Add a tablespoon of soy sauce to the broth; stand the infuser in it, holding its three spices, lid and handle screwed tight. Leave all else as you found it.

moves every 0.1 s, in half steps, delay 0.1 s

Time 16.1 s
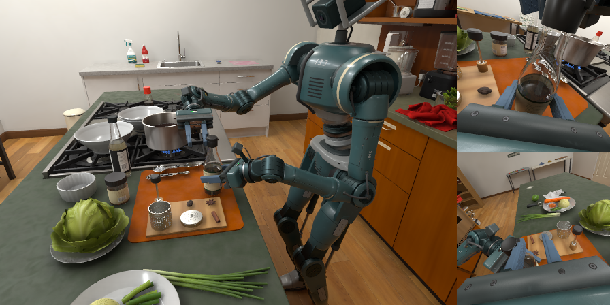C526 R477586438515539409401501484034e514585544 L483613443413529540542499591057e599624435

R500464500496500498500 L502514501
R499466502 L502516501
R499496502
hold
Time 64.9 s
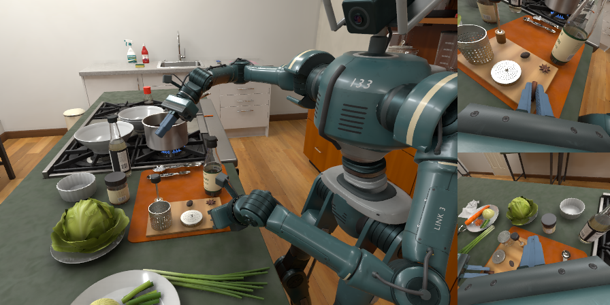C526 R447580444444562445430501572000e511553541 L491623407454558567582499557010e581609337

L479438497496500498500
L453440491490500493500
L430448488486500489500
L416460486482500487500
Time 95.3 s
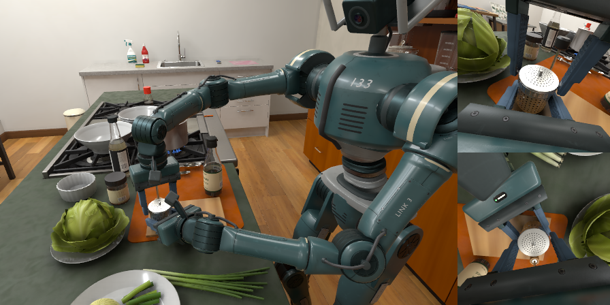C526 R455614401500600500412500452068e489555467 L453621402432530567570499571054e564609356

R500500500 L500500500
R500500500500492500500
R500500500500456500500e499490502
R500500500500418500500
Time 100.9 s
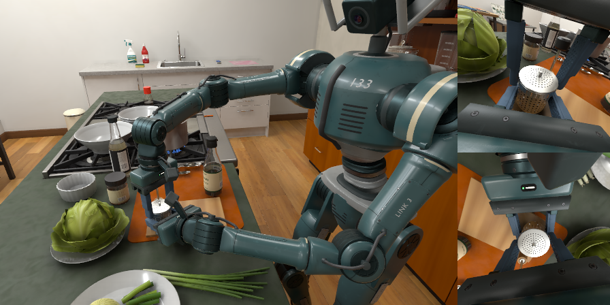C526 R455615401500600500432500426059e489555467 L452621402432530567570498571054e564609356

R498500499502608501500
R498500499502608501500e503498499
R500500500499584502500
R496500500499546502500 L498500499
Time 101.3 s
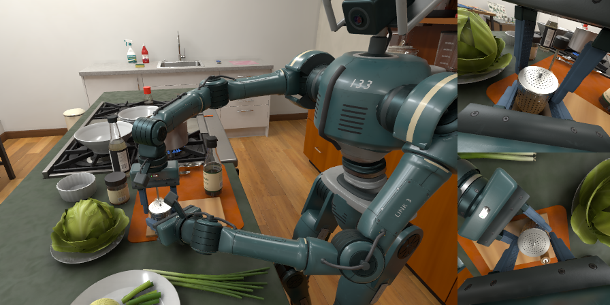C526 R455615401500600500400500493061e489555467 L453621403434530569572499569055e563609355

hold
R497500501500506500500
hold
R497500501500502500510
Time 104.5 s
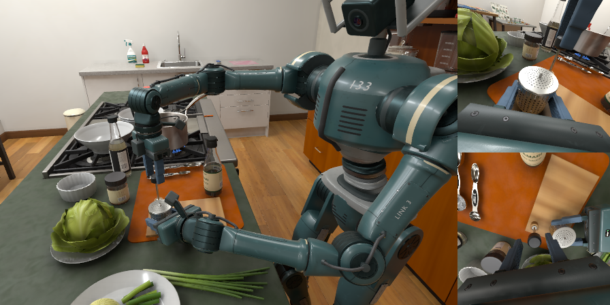C526 R449603419500600500568500427045e487549484 L453621402432530567570499571054e564610355

hold
hold
hold
R500500500500500500469
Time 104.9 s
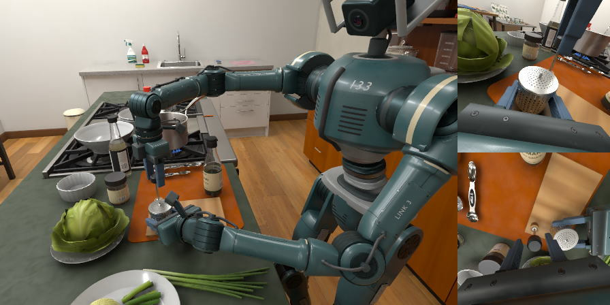C526 R449605419500600500568500426045e487550484 L453621402432530567570499571054e564610355

hold
hold
hold
hold
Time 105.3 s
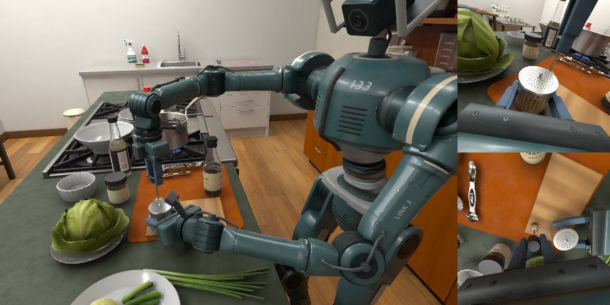C526 R449605419500600500568500426026e487550484 L453621402432530567570499571054e564610355

hold
R500492500
R500480500
R500470500500476500500
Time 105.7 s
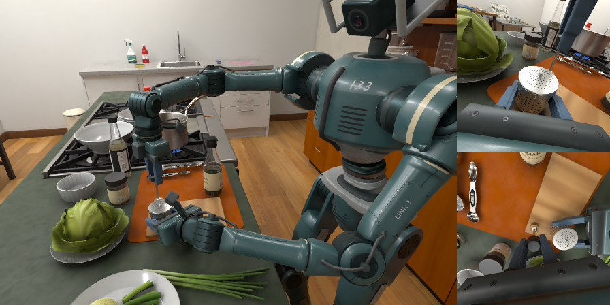C526 R449604419500600500568500426025e487550484 L453621402432530567570499571054e564610355

R500468500501432498500
R500466500501404498500e500480496
R500462500500394500500e502476501
R500456500500392500500e503474499
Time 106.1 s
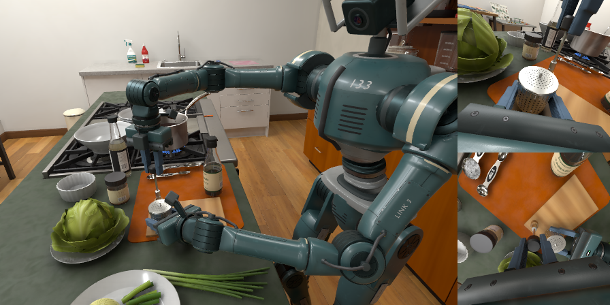C526 R449596419500600500596500471025e487547483 L452621402432530567570499571054e564609355

R500454500502392501500
R501454494502394501500
R504462487501394498500
R509472473501392498500
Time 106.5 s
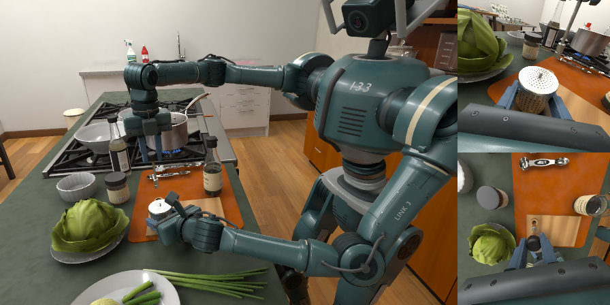C526 R449587418500600500587500550025e487542482 L453621402432530567570499571054e564610355

R514488462500392500500e502492468
R517500457500392500500e504492464
R516506454500392500500e505498462
R514506458500392500500e505504462
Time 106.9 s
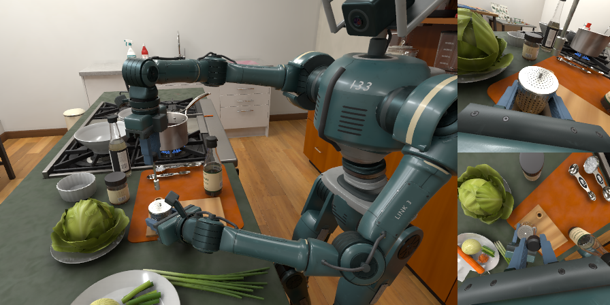C526 R452585410500600500522500598025e488540475 L453621402432530567570499571054e564610355

R513504464500392500500e505500467
R510504469500408500500
R507502477500434500500
R505502485500460500500
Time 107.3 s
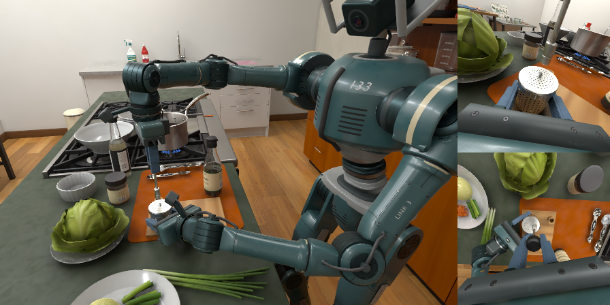C526 R454586402500600500451500587025e489541468 L453621402432530567570499571054e564610355

R503500495500482500500
R500500500500494500500
hold
hold
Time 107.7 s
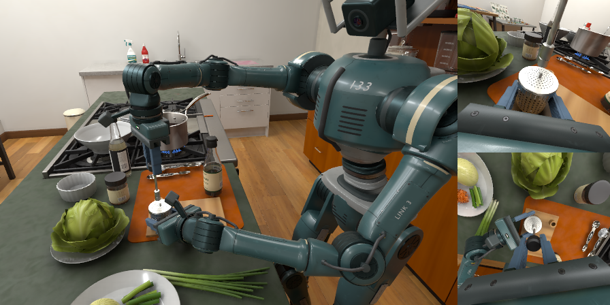C526 R455586401500600500440500580025e490541466 L453621402432530567570499571054e564610355

R503504499
R505508498
R504510497
R504510497
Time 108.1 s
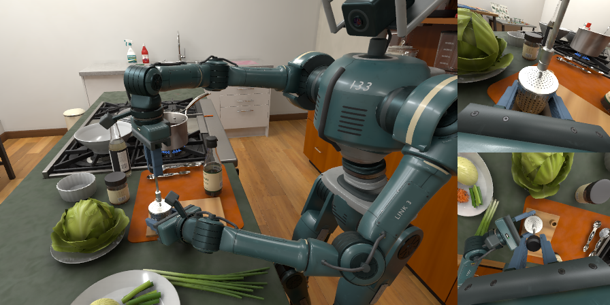C526 R455587400500600500440500580025e490542466 L453621402432530567570499571054e564610355

R503512499
R500512500
hold
hold
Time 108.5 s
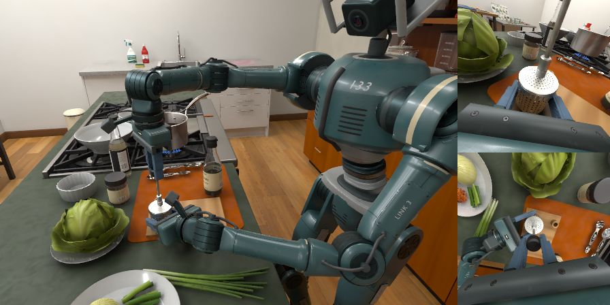C526 R456589400500600500440500580025e489543466 L453621402432530567570499571055e564610355

R500504500500544500500
R500504500500588500500
R500504500500604500500e501498503
R500504500500606500500
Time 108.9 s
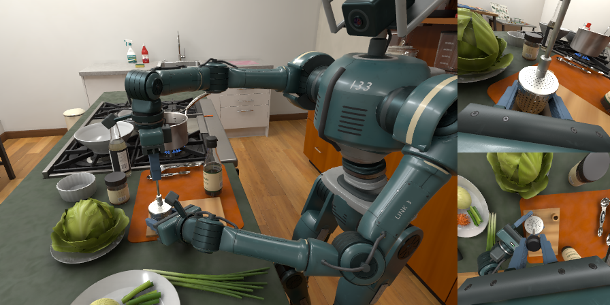C526 R455589400500600500478500598025e489543466 L453621402432530567570499571054e564610355

R500504500500606500500
R500504500500606500500e501498503
R502504501500608500500
R503504499500608500500
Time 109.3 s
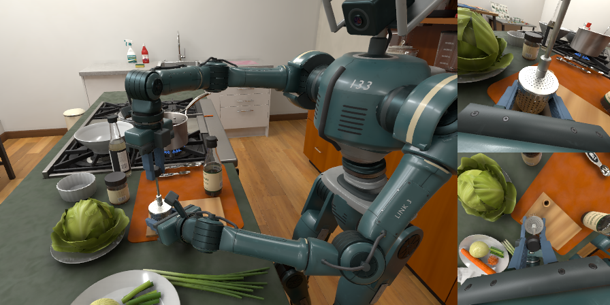C526 R455589400500600500555500584025e489543467 L453621402433531567570499571054e564609355

R501504498500606500500
R501504498498606499500e500498496
R502504501498606499500
R502504501498606499500
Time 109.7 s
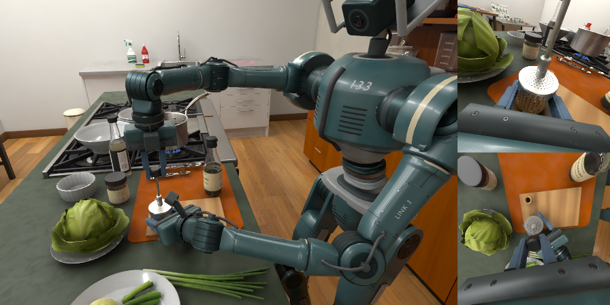C526 R455589400499600500596501528025e489542466 L453621402432530567570498571054e564610355

R501504498498606499500
R501504498498606499500e500500500
R501504498498606499500
R501504498498606499500
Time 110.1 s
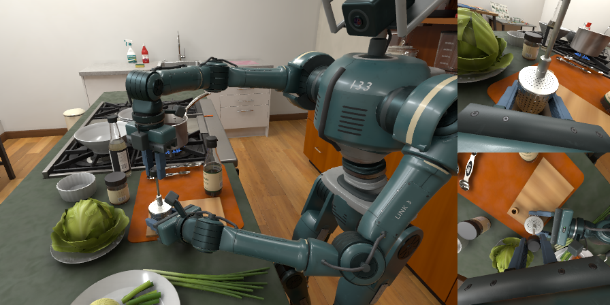C526 R455589400499600500582501443025e489542467 L453621402433531567570499571054e564610355

R501504498498606499500e501498503
R501504498498606499500
R501504498498606499500
R501504498498606499500e501502503
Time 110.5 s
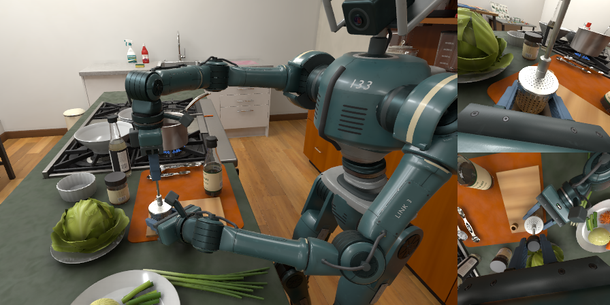C526 R455589400499600501516501401025e489542466 L453621402433531567570499571054e564609355

R501504498497606501500
R501504498497608501500
R501504498497606501500e500498504
R501504498497598501500
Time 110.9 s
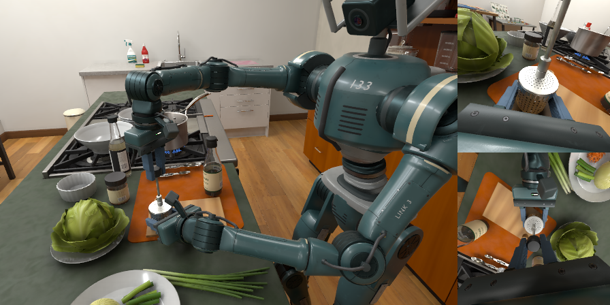C526 R456589400500600501440501420025e489542466 L453621402432531567570499571054e564610355

R501504498498562499500
R501504498498522499500
hold
hold
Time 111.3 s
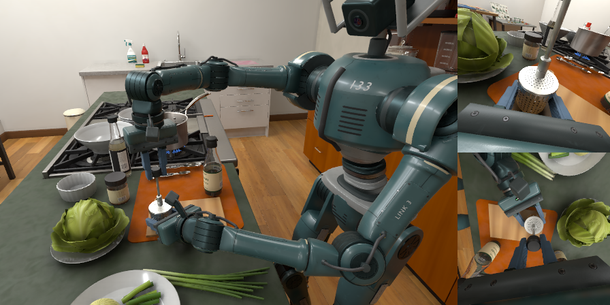C526 R456589400500600501415500448025e489542466 L453621402432530567570499571054e564610355

R500504500498500499511
hold
hold
hold
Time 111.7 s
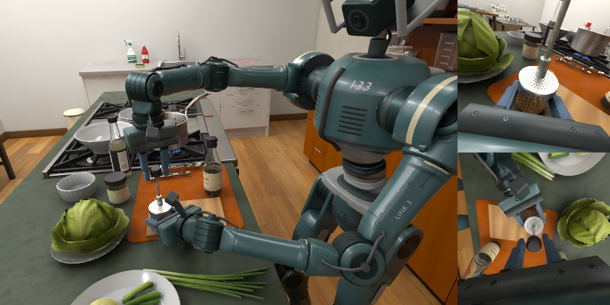C526 R456590400500600500415500448035e489542467 L453621402432530567570499571054e564610355

R501498498500492500500
R501500498500458500500
R498500499500420500500
R499500502501402498500e501496503
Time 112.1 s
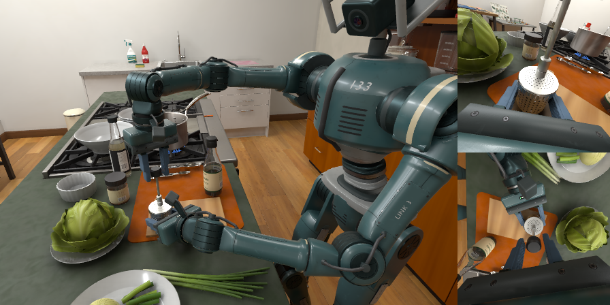C526 R456590400500600500428500430036e489542467 L453621402432530567570499571054e564610355

R500498500501400498500
R500498500500400500500
R500502500500400500500
R500500500500400500500
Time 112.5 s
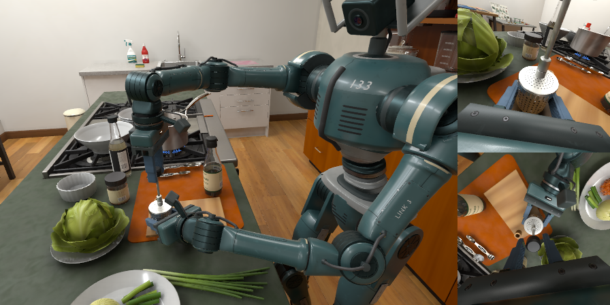C526 R456590400500600500496500400036e489542467 L453621402432530567570499571054e564610355

R500500500501400498500e502496501
R500500500501400498500
R501500498500400500500
R500500500500400500500
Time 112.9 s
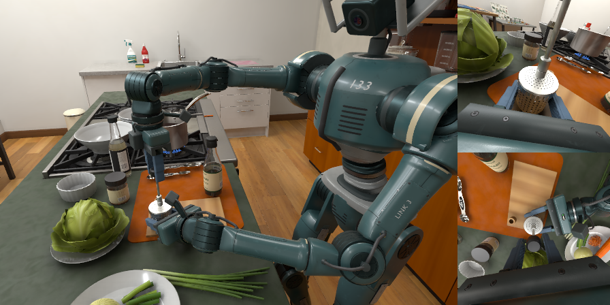C526 R455590400500600500558500419036e489542467 L453621402432530567570499571054e564610355

R500500500500398500500
R500500500502398501500e500496496
R500500500502400501500
R500500500501400498500
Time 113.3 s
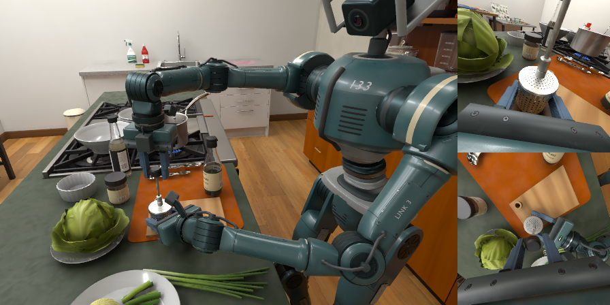C526 R456590400500600500598500483036e489543467 L453621402432530567570499571054e564610355

R500500500501400498500
R500500500500400500500e499496497
R500500500500400500500
R499500502500400500500
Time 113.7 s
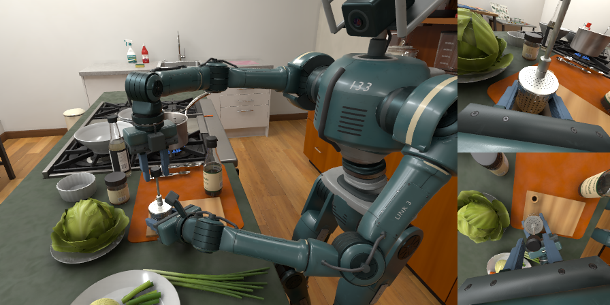C526 R456590400500600500578500563036e489543466 L453621402432530567570499571054e564610355

R500500500500400500500
R500500500500400500500e499496502
R500500500501406498500
R500500500500442500500
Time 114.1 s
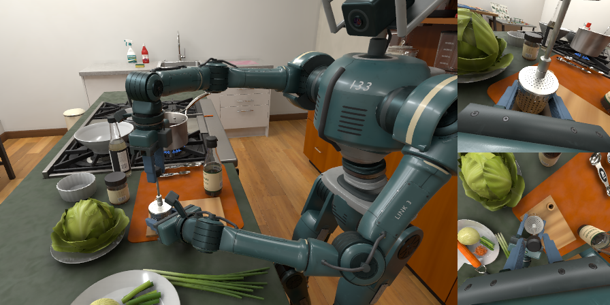C526 R456590400500600500514500599036e489543467 L453621402432530567570499571054e564610355

R500502500500480500500
hold
hold
R501500498500500500478
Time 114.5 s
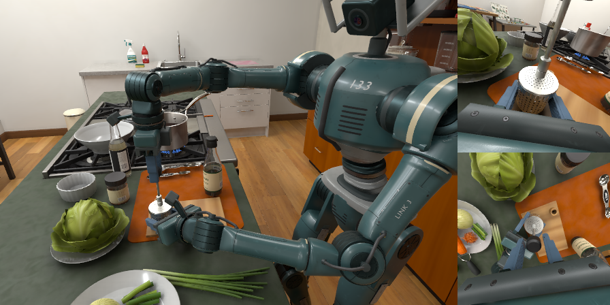C526 R455590400500600500496500600036e489543467 L453621402432530567570499571054e564610355

hold
hold
hold
R500500500500508500500
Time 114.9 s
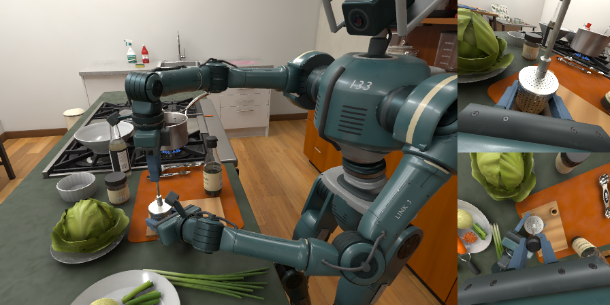C526 R456590400500600500496500600025e489543466 L453621402432530567570499571054e564610355

R500500500500544500500
R500500500499584502500
R500500500499602502500e499496497
R500500500500606500500
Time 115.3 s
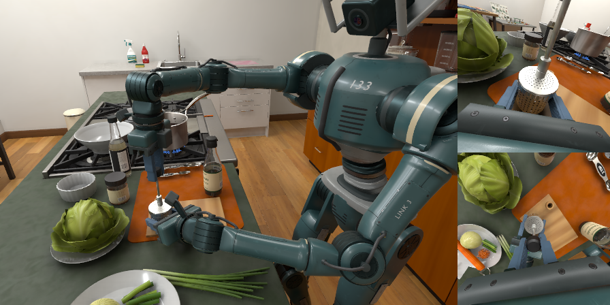C526 R456590400500600500538500592025e489544467 L453621402432530567570499571054e564610355

R500500500500606500500
R500500500500604500500e501494498
R500500500500604500500
R502500501500606500500
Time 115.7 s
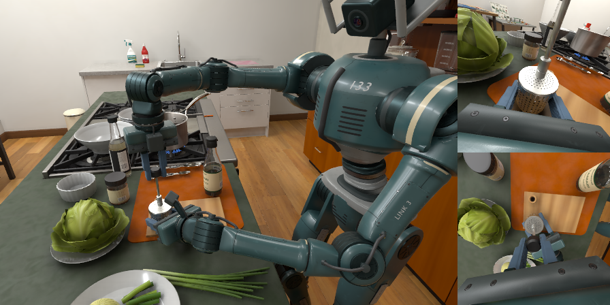C526 R455590400499600500593501537025e489543467 L453621402433530567570498571054e564610355

R502500501498606499500
R500500500498606499500e500498500
R500500500499606497500
R501500498498606499500
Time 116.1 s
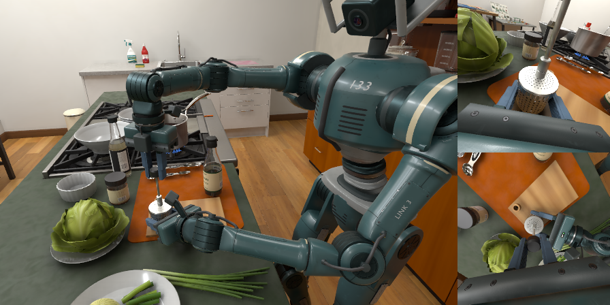C526 R455590400499600500591501459025e489543467 L453621402433531567570499571054e564610355

R503500499498606499500e500498500
R503500499498606499500
R500500500498604499500
R500500500498604499500
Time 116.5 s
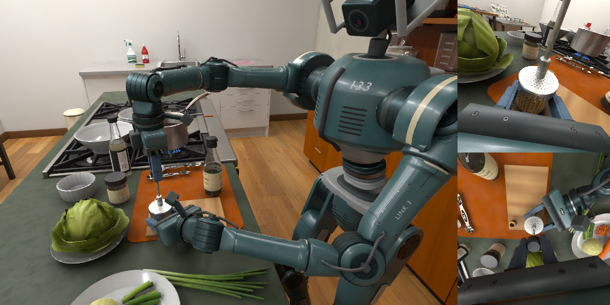C526 R455590400499600501534501406025e489542467 L453621402432530567570499571054e564610355

R501500498498606499500e501498503
R501500498498606499500
R501500498497606501500
R500500500497606501500e500496504
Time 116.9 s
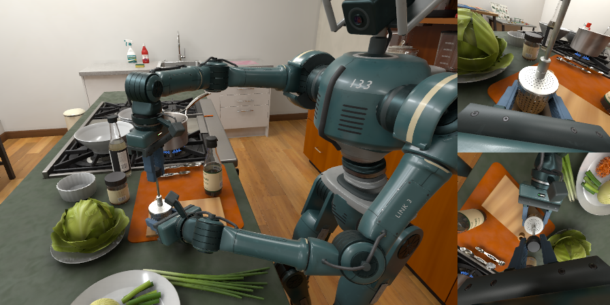C526 R455590400500600501456501410025e489542466 L453621402432530567570499571054e564609355

R500500500497606501500
R500500500498606499500
R500500500498604499500
R500500500499598502500e500492500
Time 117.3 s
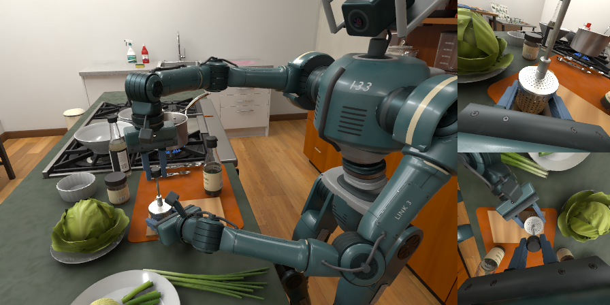C526 R455590400500600500405500469025e489542466 L453621402432530567570499571054e564610355

R500500500499562502500
hold
R500500500
hold
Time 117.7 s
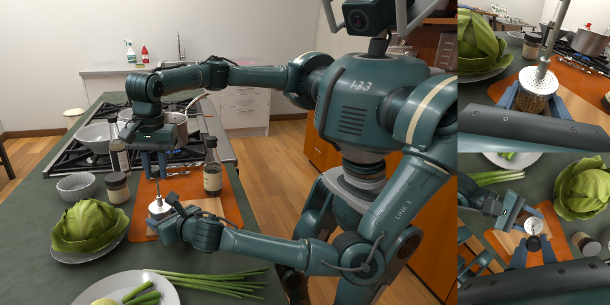C526 R455590400500600500400500506025e489541467 L453621402432530567570499571054e564610355

R500500500498500499511
hold
R500500500
hold
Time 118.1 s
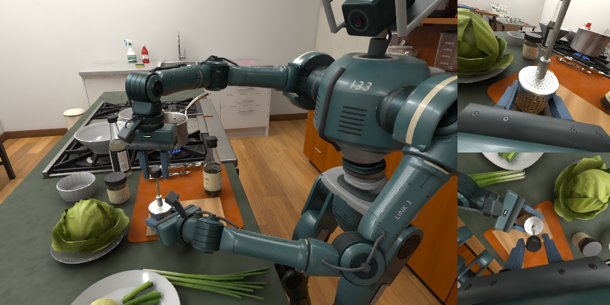C526 R455590400500600500400500506036e489541467 L453621402432530567570499571054e564610355

R500500500500492500500
R500500500500456500500
R500500500502416501500
R500500500503398499500
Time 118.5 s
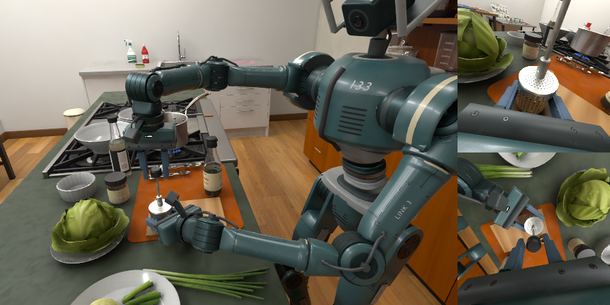C526 R455590400500600500401500483036e489542467 L453621402432530567570499571054e564610355

R500500500501394498500
R500500500501394498500e501500503
R500500500500396500500
R501500498500396500500
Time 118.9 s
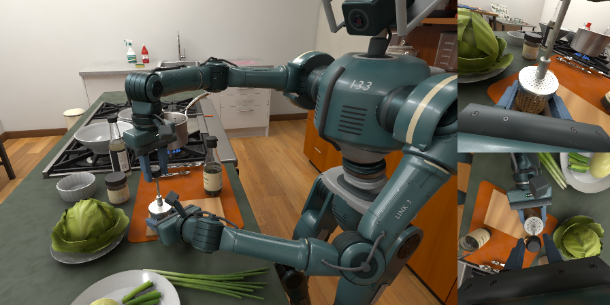C526 R456590400500600500444500417036e489542467 L453621402432530567570499571054e564610355

R500500500501394498500e502496501
R500500500501394498500
R500500500500394500500
R500500500500394500500
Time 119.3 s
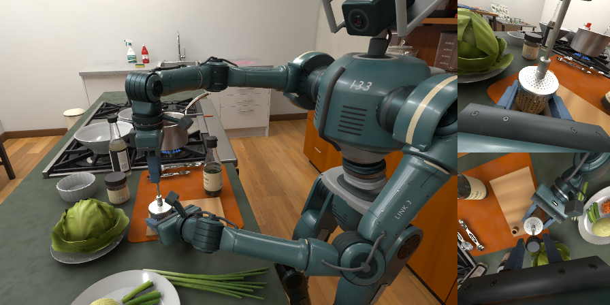C526 R456590400500600500510500401036e489542467 L453621402432530567570499571054e564610355

R500500500501396498500
R500500500501396498500e501496498
R500500500500394500500
R500500500500394500500
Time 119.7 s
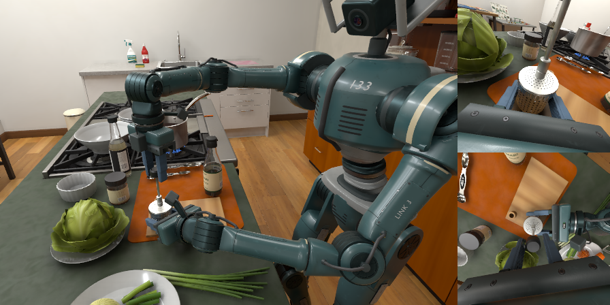C526 R456590400500600500584500446036e489543466 L453621402432530567570499571054e564610355

R500500500500394500500
R498500499500394500500e500500500
R500500500502396501500
R500500500502396501500
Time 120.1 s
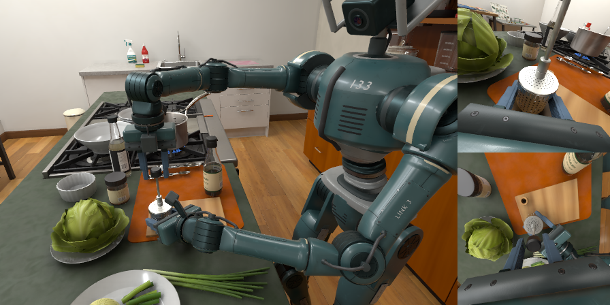C526 R455590400500600500597500523036e489543467 L453621402432530567570499571054e564610355

R500500500501394498500e502496501
R500500500501394498500
R500500500500394500500
R500500500500394500500
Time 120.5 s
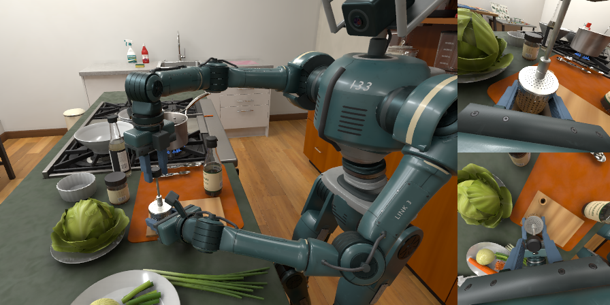C526 R455590400500600500559500580036e489543466 L453621402432530567570499571054e564610355

R499500502500402500500
R500500500500440500500
R500500500500480500500
hold
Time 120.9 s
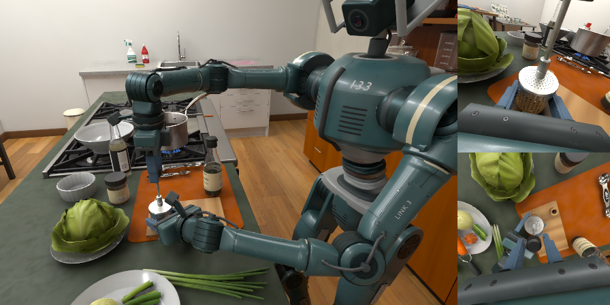C526 R455590400500600500498500600036e489544467 L453621402432530567570499571054e564610355

hold
R500500500500500500478
hold
hold
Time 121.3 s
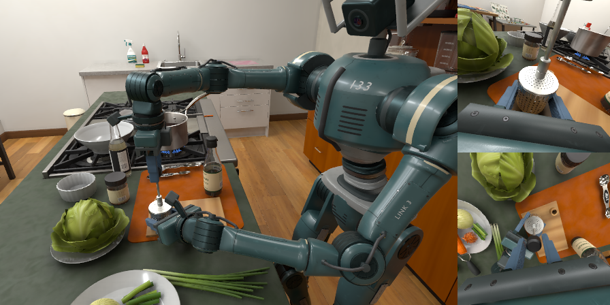C526 R456590400500600500496500600029e489544467 L453621402432530567570499571054e564610355

hold
hold
hold
R500500500500524500500e500494500
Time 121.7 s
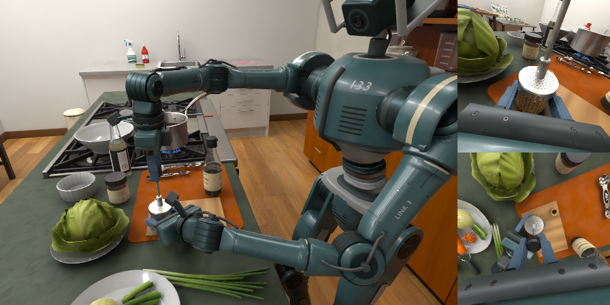C526 R456590400500600500496500600025e489544467 L453621402432530567570499571054e564610355

R500500500500566500500
R500502500500596500500
R500502500500604500500e501496498
R500502500500606500500
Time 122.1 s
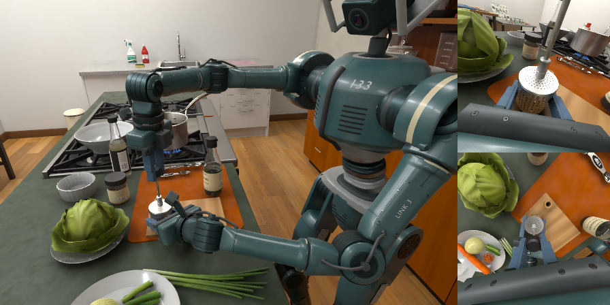C526 R455590400500600500547500588025e489544467 L453621402432530567570499571054e564609355

R500500500500606500500
R500502500500604500500
R500502500498606499500e499498497
R502502501498606499500
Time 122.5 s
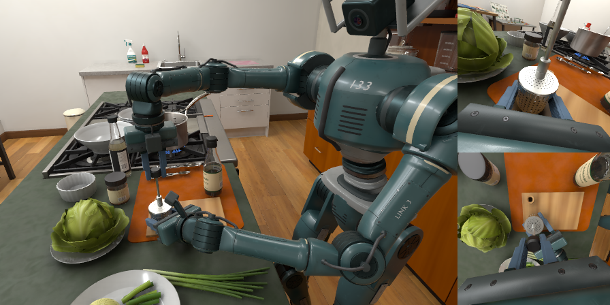C526 R455590400499600500593501537025e489543467 L453621402433530567570498571054e564610355

R503500499498606499500
R501500498499606497500e501498494
R501502498499604497500
R501500498498604499500
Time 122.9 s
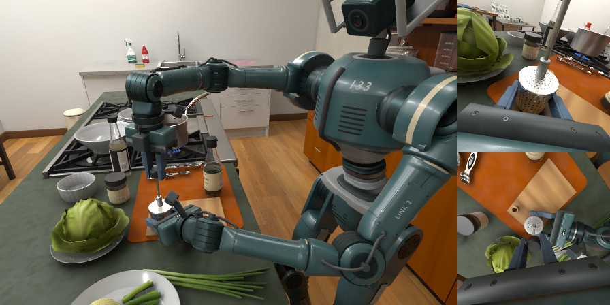C526 R455590400499600500591501459025e489543467 L453621402433530567570499571054e564610355

R503500499498606499500
R501502498498606499500e501498503
R500502500498606499500
R500502500498606499500
